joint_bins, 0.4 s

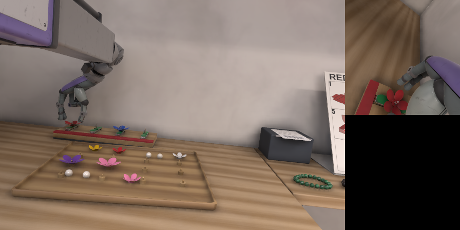R joints -9 87 307 35 -80 -79, 816 237 60, -3 -2 -100, 10 99 -3, 50, tips 15 15 122, 24 80 123, 6 80 123, -8 31 78, -19 33 71. Torso joints 627. Base. Camera 77 -215 225, 97 18 -16, 20 -98 9

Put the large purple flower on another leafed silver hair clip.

136 131 75 132 131 133 138 128 128 128 128 128 128 128 128 128 128 128 128 128 128 128 128 128 128 128
